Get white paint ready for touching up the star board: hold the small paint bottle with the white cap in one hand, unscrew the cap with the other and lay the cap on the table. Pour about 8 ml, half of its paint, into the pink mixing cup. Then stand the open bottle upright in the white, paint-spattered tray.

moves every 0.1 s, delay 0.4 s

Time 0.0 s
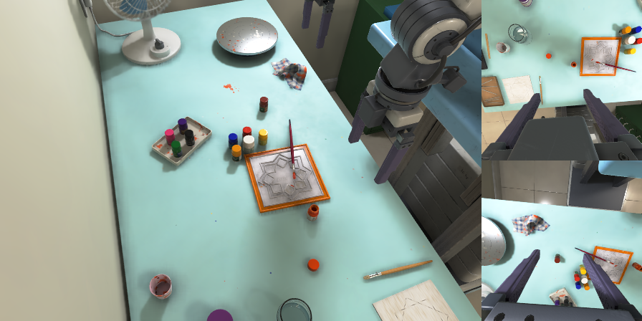C553 R548640456500600500530500405080e597523446 L555624344500600500470500595080e618524352

hold
R500502500 L500502500
R500509500e500509500 L500509500e500509500
R500518500e500518500 L500518500e500518500
R500527500e499526500 L500527500e499526500
R500532500e496528501 L500532500e498528500
R500531500e497528501 L500531500e498528500
R500529500e499527500 L500529500e499527500
R500526500e500527500 L500527500e500527500
R500523500e503526499 L500523500e502526500
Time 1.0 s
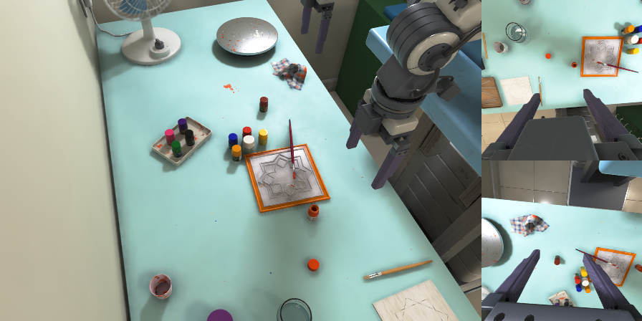C553 R548645456500600500530500405080e597528446 L555630344500600500470500595080e618529352

R500517500e506522499 L500517500e504523500
hold
hold
hold
hold
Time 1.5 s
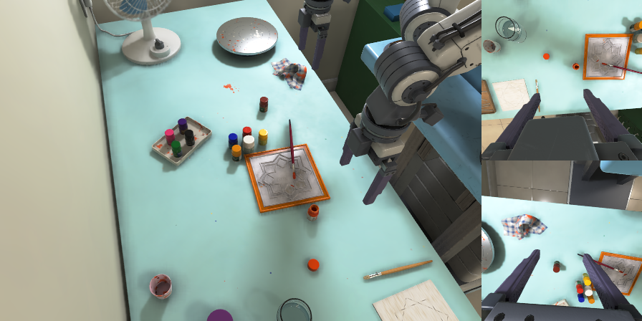C553 R548658456500600500530500405080e596539446 L555642344500600500470500595080e617541352

hold
R495503496501504496500 L495503508500504500500
R488505491502509493496 L489505516500509500494
R481507486503514489500 L482508525500515500500
R478508484502517487500 L479509529500518500494
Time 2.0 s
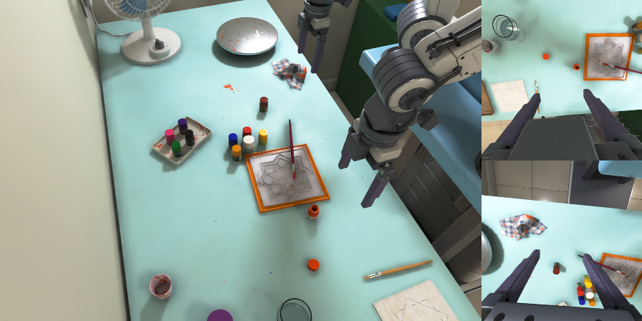C553 R548660456500600500530500405080e597543446 L555644344500600500470500595080e618544352

R477509482502518486500 L477510532500520500500
R476509481501518485496 L476510533500520500497
R476509481500518485500 L476510533500520500500
R476509480499518485500 L476510533501520500496
R476509480499519485500 L476510533501520500500
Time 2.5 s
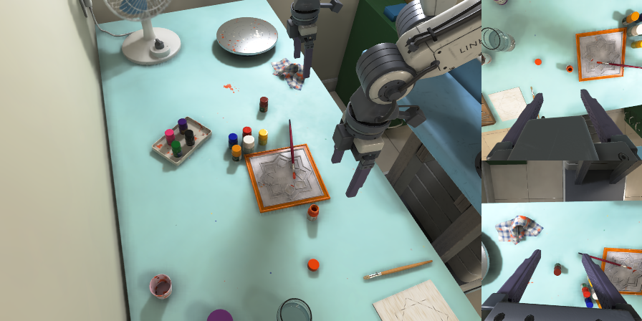C553 R543662452511599502517500401076e586545446 L550647350500600500484500599069e613545354

R476508479498519485496 L476510533501520500496
R475508479497519486500 L476511533500520501500
R475508479496518486500 L476511533500520501497
R475508479495518486500 L476510533500520500500
R474508479494518486496 L476510533500520500496
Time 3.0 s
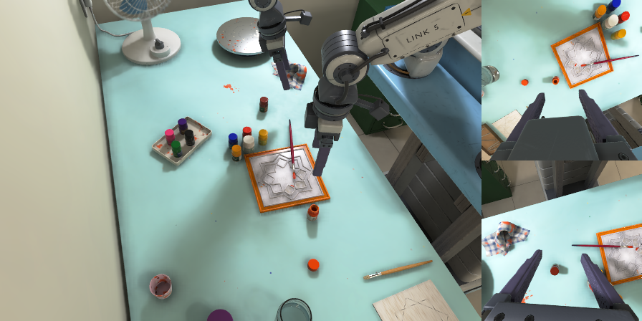C553 R531666443535593495486500401068e561558444 L539651366501600500517500599059e600551360

R474508479494519487500 L476510534500520500500
R474508478493519487500 L476511533501520500496
R474507477492519487500 L476510533501520500500
R473507477491518488495 L476511533501520500497
R472507478491518488500 L476511533500520501500
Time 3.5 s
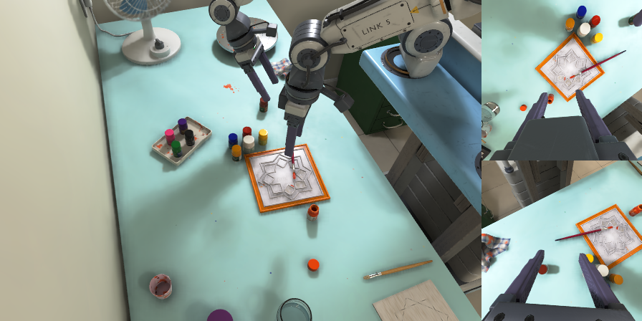C553 R521669435550584480462500407064e548570445 L529655379501600499543500590051e592556365

R472507478490518489500 L477513532500520501497
R472507478490519489500 L479516529500520501500
R471506477489519490496 L480519527500520500500
R471506477488519490500 L482524524500520500500
R470506478488519491500 L484528522500520500496
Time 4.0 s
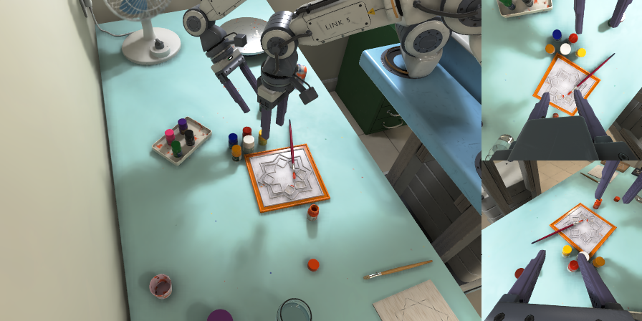C553 R509672424556569454436500423059e534592449 L518660394500600500570500572042e581568374

R470506478487519492500 L487532518501519500500
R471506479488518493497 L489534516501518500500
R475505482489515494500 L492529512501515501500
R481504486491512496500 L494522509500512501500
R488502492 L497512504
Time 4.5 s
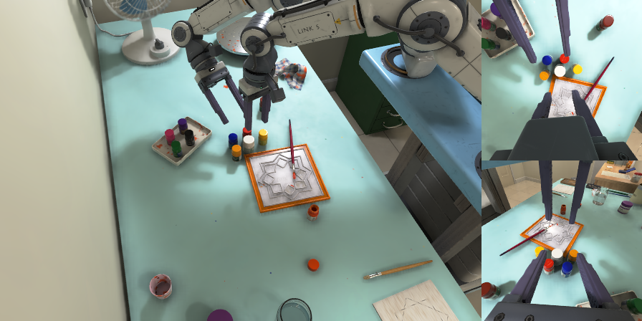C553 R497675416550553432419500441055e530606452 L510669405501600499586500550037e574578380

L498506502500503500500
hold
hold
hold
L500510500
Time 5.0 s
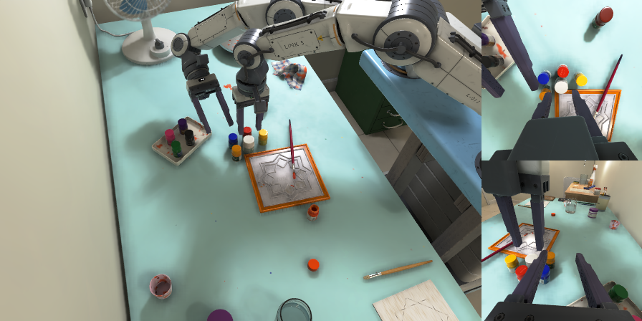C553 R488677408538538416409500459052e528619454 L507680410500600500595500531037e569588384

L500520500
L500525500
L500522500
L500517500
L500514500
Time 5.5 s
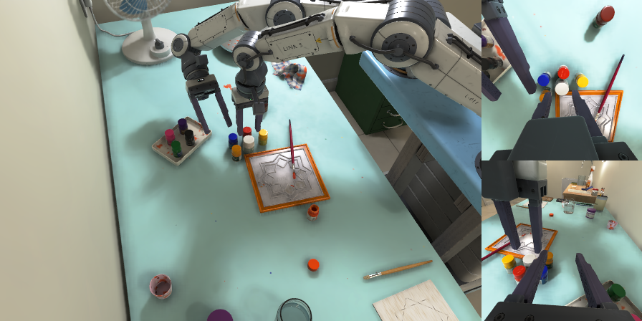C553 R487677408537538415409499460052e528619454 L507682410500600500595500530037e569589384

hold
L500504500
hold
L500500500500500500462
hold
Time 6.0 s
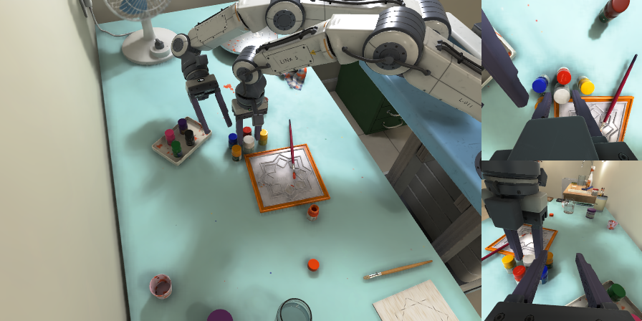C553 R487677408537538415409499460052e528619454 L507691410500600500595500530037e567594385

hold
hold
hold
hold
R503500494500499499500 L500489500500504500500
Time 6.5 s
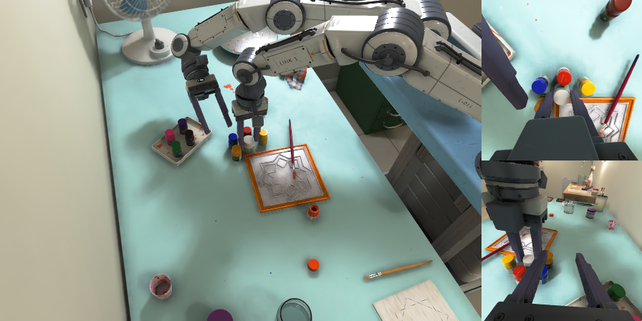C553 R487677408537538415409499460052e528619454 L507691410500600500595500530032e567594385

R507500487500498499500 L500476499500509500500
R511500479500496499500 L501459496500515501500
R514499474500494500500 L502450490500520500500
R516500470500492500500 L506460472500523500500
R516500468500492500500 L510477452500524499500
R517500467500492500500 L514493438500524500500
R517500468500492500500 L515499432500523500500
R517499468500492500500 L516501431500524500500
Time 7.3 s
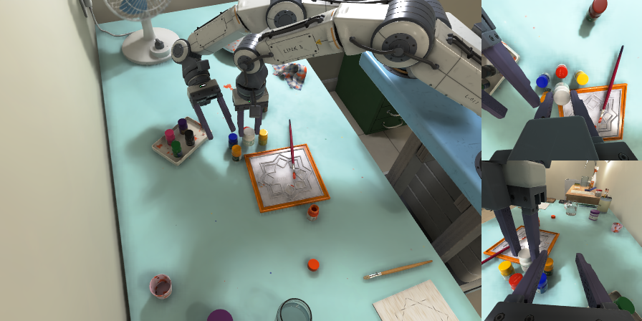C553 R490677402541537417410501456052e528617450 L507680409499600500599501516032e570587383

R517500468500491500500 L515502431500524500500
R517500468500491500500 L515502431500524500500
R517500468500492500500 L515502434499524500500
R517500468500492500500 L513502443499524500500
R517499468500492500500 L510502456499525500500
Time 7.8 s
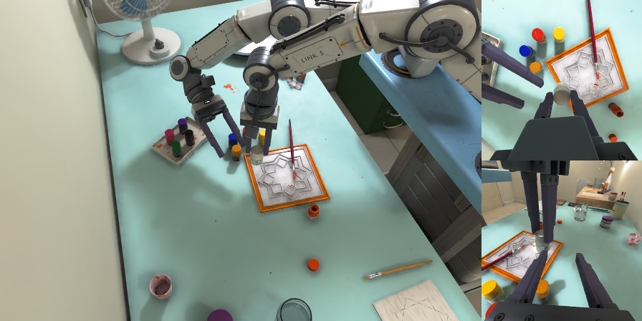C553 R497677389551537422416500445052e528615440 L512674384500600501598500481032e574574370

R517500468500492500500 L505501474500532500500
R517500469500492500500 L503500488500539500500
R515500472500493500500 L501500497500544500500
R513500475500494500500 L500500500500545500500
R510500481500495500500 L500500500500540500500
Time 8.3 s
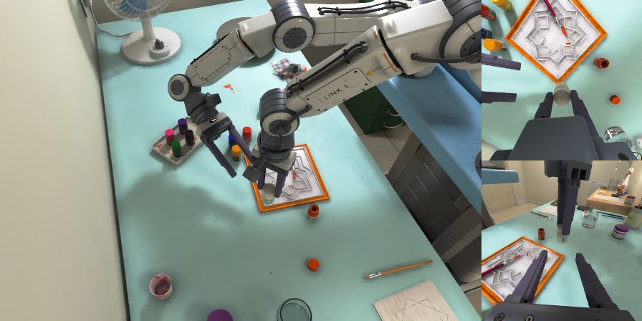C553 R505677373561537430425500434052e529616428 L518675357500600500583500444032e577568355

R507500486 L500500500500532500500
L500499500500520500500
R502499497
hold
hold
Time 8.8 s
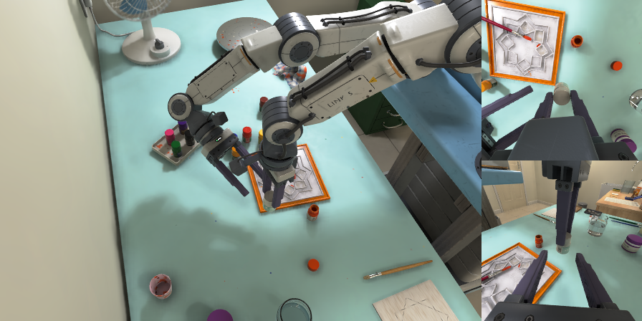C553 R511677363567538436431501428052e531619421 L518676355500600501540500408032e577568355

R500500500
hold
R505503495500499500492
R513507487499499500500
R520510481
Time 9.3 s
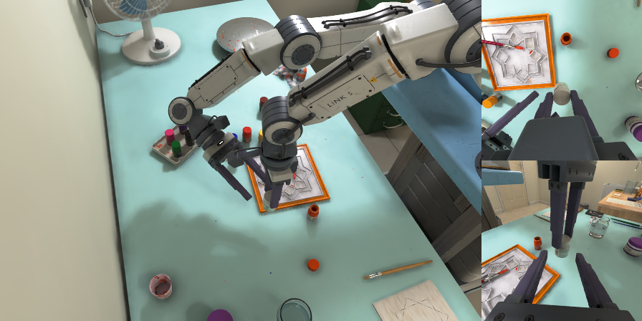C553 R512677361568537437432501427052e531619420 L518675355500600500523500403032e577568355

R521510480
R516508485
hold
R503502497500500501497
R501500500500500501497
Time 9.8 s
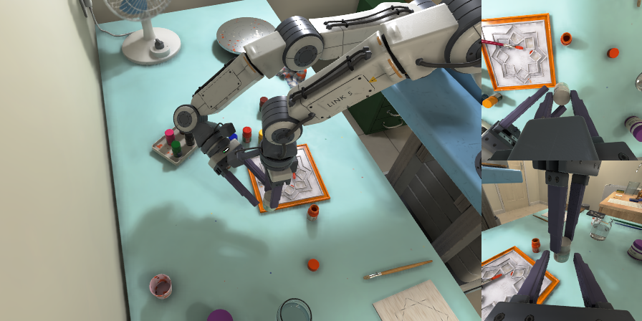C553 R516679357569537437433500426044e532618417 L518675355500600500524500403032e577568355

R500500500
hold
R500500500500500500460
hold
hold
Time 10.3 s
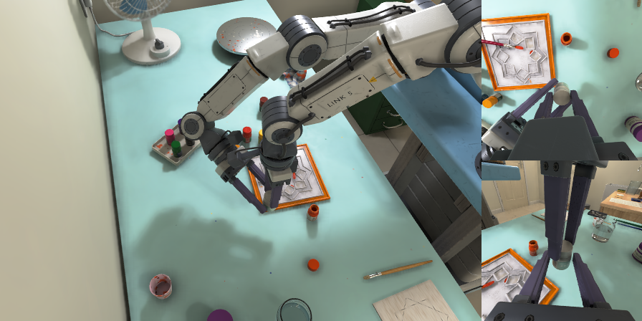C553 R520681354568537437433499426041e533616415 L518675355500600500524500403032e577568355

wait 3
L500500500500497500500
L500500500500494500500
L500500500500491500500
L500500500500488500500
L500500500500487500500
L500500500500486500500
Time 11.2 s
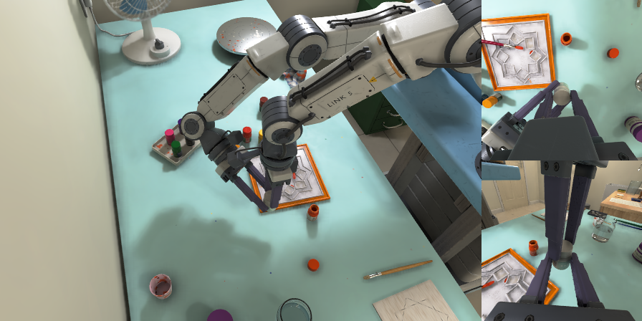C553 R520681354568537437433499426031e533616415 L518675355500600500524500403032e577568355

L499500500500486501500
L499500500500486501500
L499500500500486501500
R499500499500502499500 L499500500500486501500
L499500500500486501500
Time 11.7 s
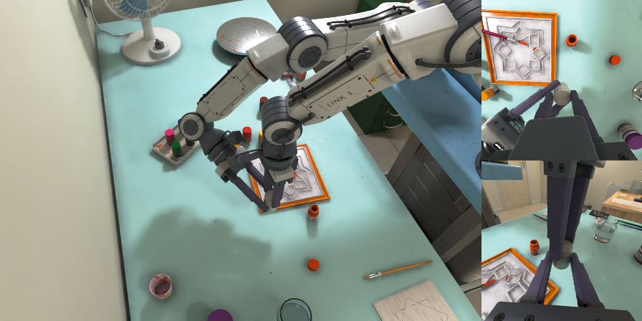C553 R520681354570538439434499425031e533616414 L519675355501600500536500407032e577568355

L500500500500486500500
L500500500500486500500
L500500501500487500500
L500500501500490501500
hold
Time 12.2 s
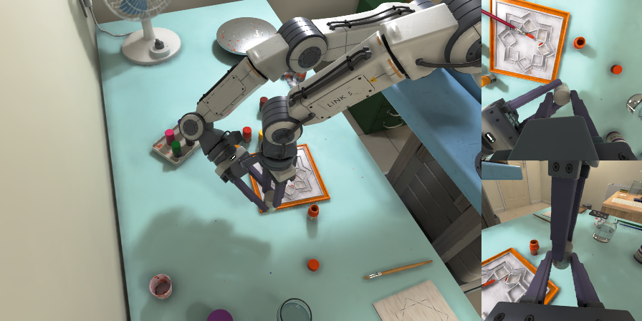C553 R520681354570538439434499425031e533617414 L519675355500600500552500415032e577568355

hold
hold
L500500500500493500500
L500500500500485500500
L500500500500474500500
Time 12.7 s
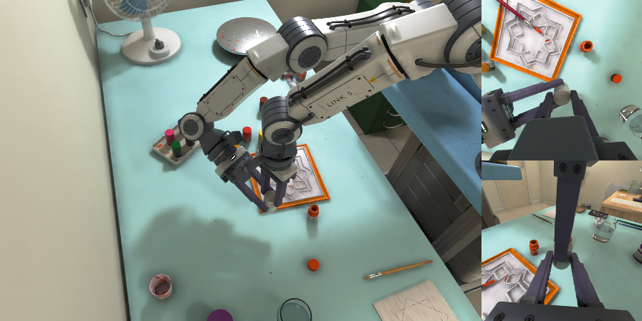C553 R520681354569537438433499425031e533616415 L518675355500600500565500424032e577568355

L500500500500464501500
R500499500500504500500 L501499501500453501500
R500499500500508500500 L501499501500444501500
R499499500500513499500 L500499501500438500500
R499499499500516499500 L500500500500436500500
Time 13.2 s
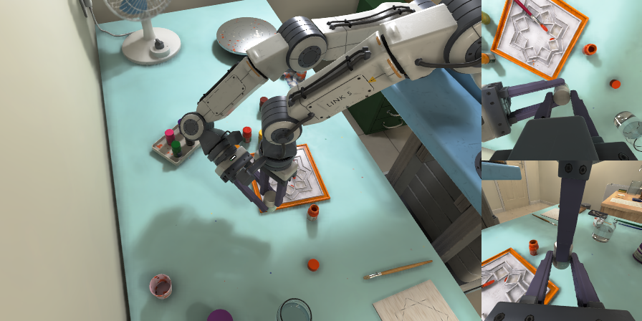C553 R519681354569537438433499426031e533616415 L518675355500600500579500439032e577568355

R499500499500518499500 L500500500500436500500
R499499499500519500500 L501500500500436500500
R499499500500519499500 L501500500500435501500
R498499500500519499500 L501500501500435501500
R498499500500518499500 L501500501500435500500
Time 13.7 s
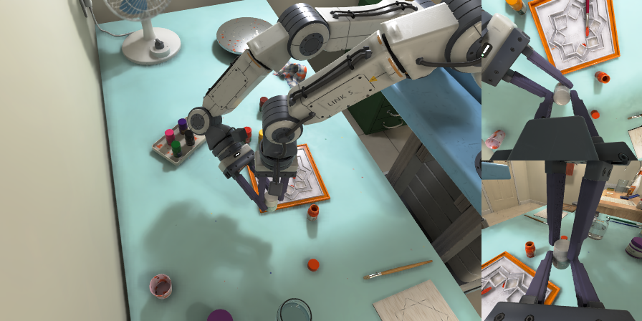C553 R519681354560537430424499435031e533609417 L518675355500600500600500509032e577568355

R498500500500518499500 L500500500500436500500
R498500499500519499500 L501500500500436500500
R498500499500519499500 L501500500500436500500
R498499499500519500500 L501500501500436500500
R498499500500519500500 L501500501500436500500
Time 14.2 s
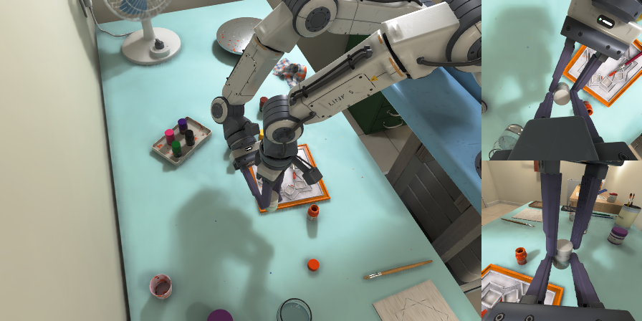C553 R519681354539537416409499458031e535597420 L518675355500600500550500587032e578568355

R498499499500519499500 L501500501500435501500
R498499499500518499500 L501500501500435501500
R499499499500518499500 L501500500501435500500
R499500499500518500500 L501500501501436500500
R498500499500519500500 L501500500501436501500
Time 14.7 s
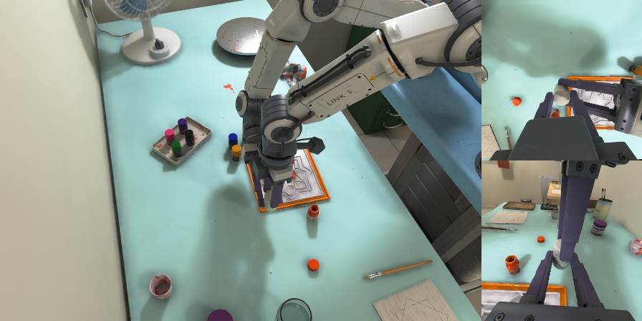C553 R519681354512537408401499487031e539589421 L518675355500600499450501587032e578568355

R498500499500519500500 L501500501500436501500
R498499499500519500500 L500499501500436501500
R499499499500518500500 L500499501500436500500
R499499499500518500500 L500499501501435500500
R499500499500516500500 L500500500501435501500
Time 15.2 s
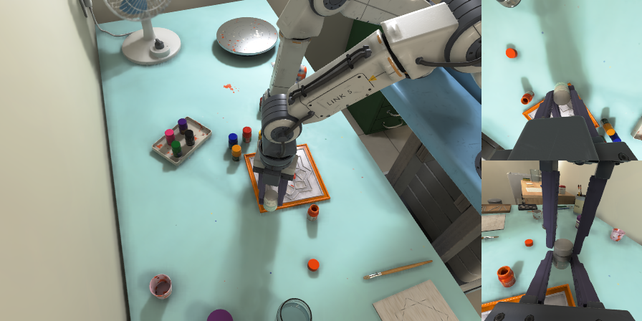C553 R518681354489537408401499511031e541586418 L518675355500600500402501519032e578568355

R499500499499513500500 L500500500500435501500
R499500499499510500500 L500499500500439501500
L500497500500457500500
R500499499500503500500 L500496500
hold
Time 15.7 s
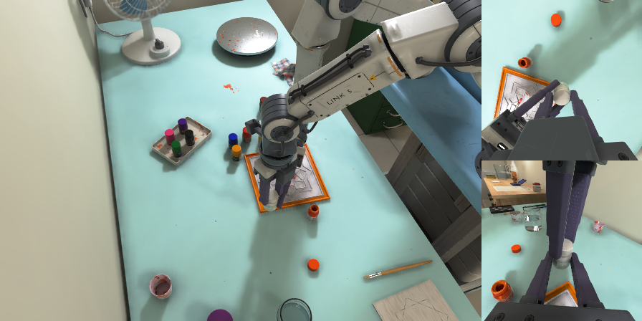C553 R518681354463538415408499539031e546584410 L519675355500600500435500424032e578568355

R500500500 L500498500
hold
hold
hold
L505492492500501500500
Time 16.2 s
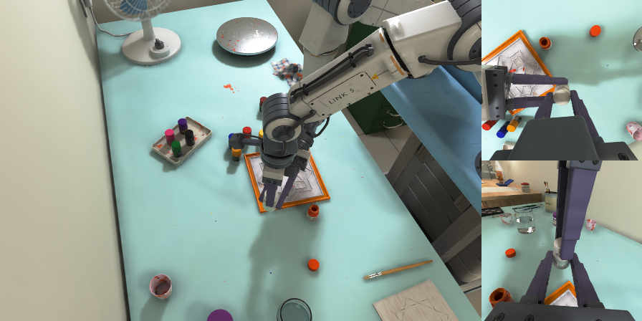C553 R518681354457537418411500546031e547584408 L519674355500600500476500403032e578567355

L512486483500502500500
L523486467500504500500
R498499498 L532492454500506500500
R489500488500501500500 L538497446500508500500
R478500477 L541499443500508500500
R467501465500502499500 L541501443499508500500
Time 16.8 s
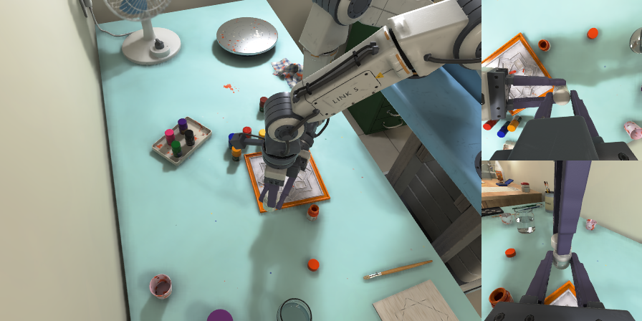C553 R518681354457537417411500546031e547584408 L521671352500600500475500403032e582564352

R460501458500502500500 L540504443499508499500
R456501454500503500500 L538516447499510499500
R454501452500503500500 L534530452500512499500
R454501452501503500500 L530544459500513500500
R454501452501503500500 L526551464500513500500
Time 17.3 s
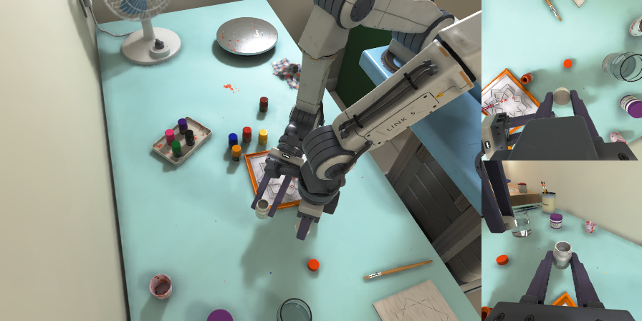C553 R511681347457537418412500547031e548585405 L535670331499600501465500406032e590558344

R454501453500503500500 L519553473499510500500
R454501453 L513550482499507500500
R454501453500502500500 L507540491499504500500
R456501455500503500500 L503527496
R463501462 L501514499
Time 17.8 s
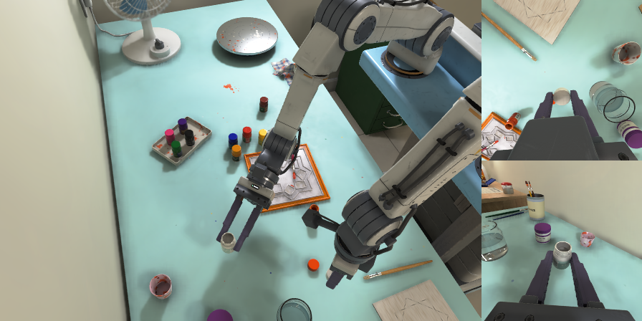C553 R492682327454538420413500550031e549592398 L550683311500600501450501413032e590561331

R472501471 L500505500500500500514
R483501483500501501500
hold
hold
hold
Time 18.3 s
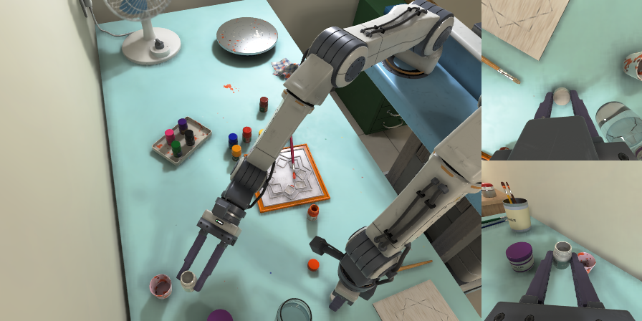C553 R472683306451538421415501553031e547613391 L553699306500600500444500417037e583571324

hold
R499502501497502495500 L500487500
R498503501494505491500 L500473500500500501508
R496505502491507486500 L503456502
R495506502490508484500 L507448504500500500509
R494505502489508483500 L513444507500504500500
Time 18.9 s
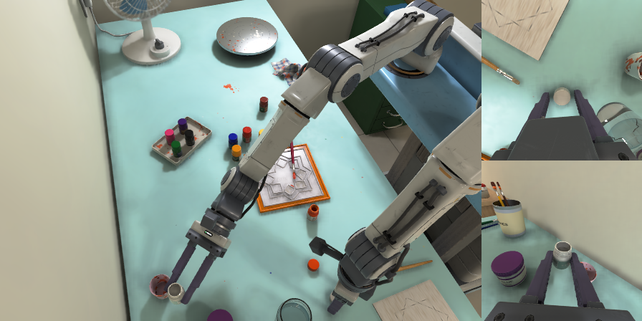C553 R469683303450537422416500554031e547616391 L553699306500600500444500417046e583571324

R494502502489508483500 L518447510500509499505
R495500502489509482500 L522457513500515500500
R494498503488509482500 L524468514500519500505
R494497503488509482500 L524476514500521500500
R494496503488508482500 L524480514500522499505
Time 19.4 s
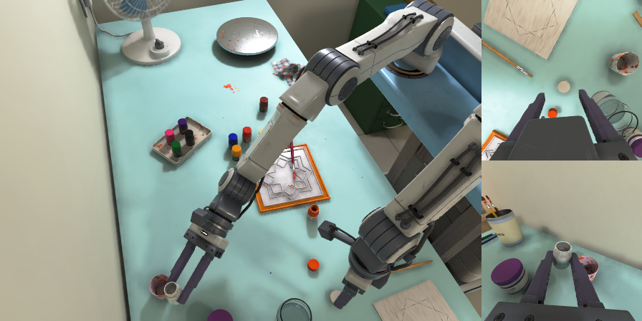C553 R467685303450538422423522560031e546619391 L555682307499600500444499417063e594559330

R494496503489508482500 L524482513500521499500
R494497504489509482500 L523483513500520499500
R495498503489509482500 L519486511501517500500
R496497502489509482500 L514489508501513500500
R497498500489508482500 L508494505
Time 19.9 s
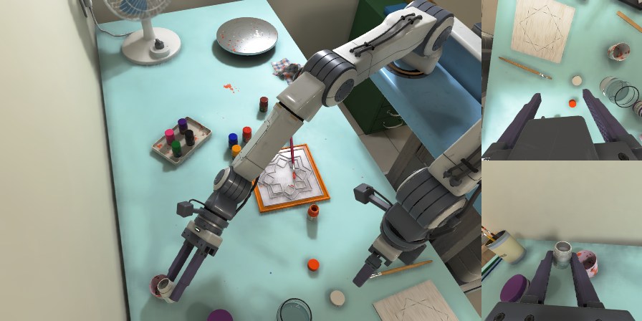C553 R465684305450537422443554562031e545620392 L566666314499600500422499438078e611548339

R499498499488509482500 L504497502500503500500
R500499499488509482500
R500499499488509482500 L500500500
R499499499489508483500
R499500499489508483500
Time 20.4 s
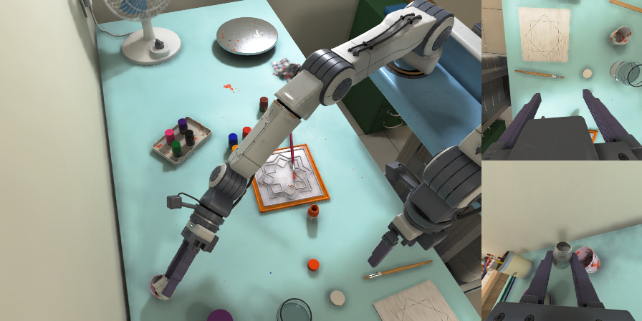C553 R463683305451538422468576557031e544621393 L572661317499600500411499455078e618545343

R499500500489508483500
R499500500489508483500
R499500500491507485500
R499500500493506489500
R499500500496503493500
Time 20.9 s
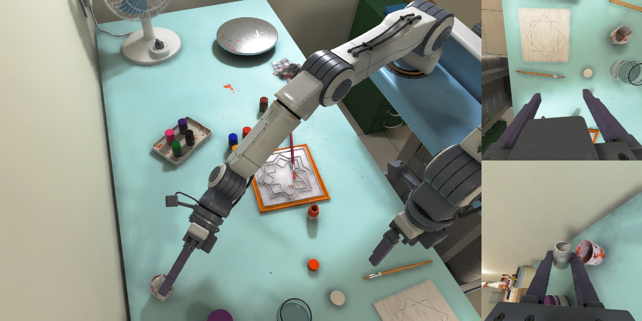C553 R462683305450538422494588546031e544621393 L573661317499600500411499455078e618545343

hold
R500500500
hold
hold
hold
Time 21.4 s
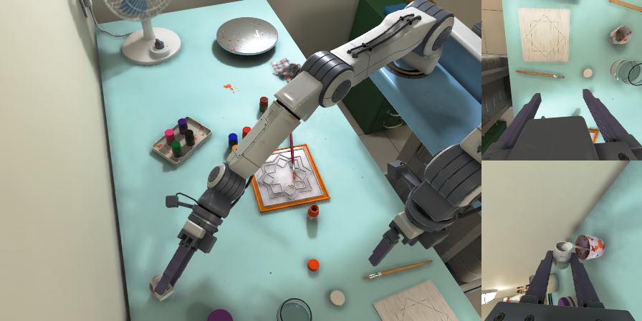C553 R462683305450538422516593534031e544622393 L573661317499600500411499455078e617545343

hold
hold
hold
hold
R500500500500500501500
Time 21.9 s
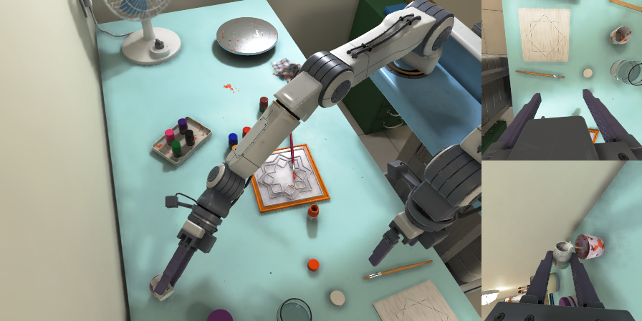C553 R462683305451538422517592534031e544622393 L573661317499600500411500455078e617545343

R500500500502498505500
R501499500505496510500
R502499500509494514500
R502499500511493517500
R502500500512492518500
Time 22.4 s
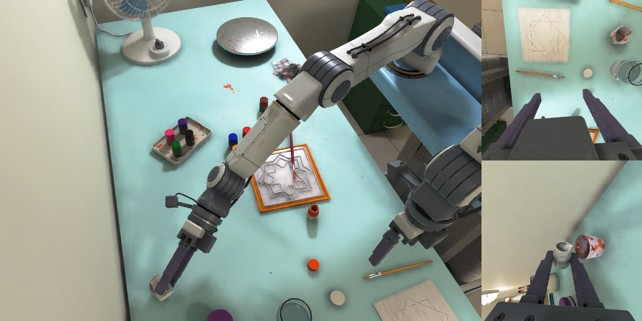C553 R462683305451538422517593534031e544622393 L573661317499600500411499455078e617545343

R501500500511491519500
R501500501511491518500
R500500501512491518500
R500501502512491518500
R500501501512491519500
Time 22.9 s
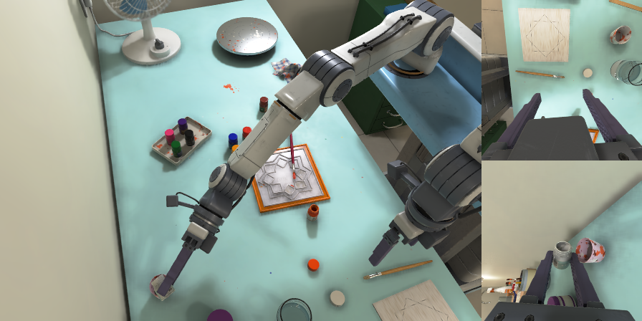C553 R463683305450537422496589545031e544621393 L573661317499600500411499455078e617545343

R501502501512491519500
R501502501512491518500
R501502501512491518500
R501502501511491518500
R501502502511491519500
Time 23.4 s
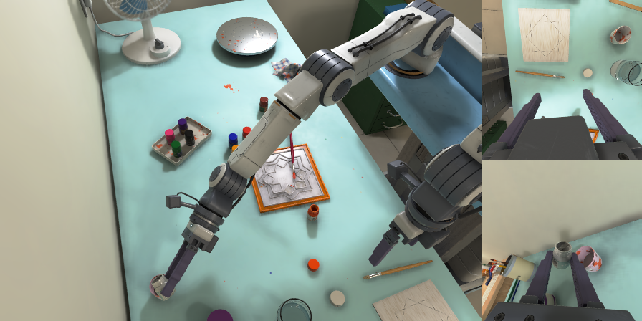C553 R463683305450537422466575557031e544621393 L573661317499600500411499455078e617545343

R501501503511491519500
R501497507512491519500
R502494512512492518500
R503492522512493517500
R504492532511495516500
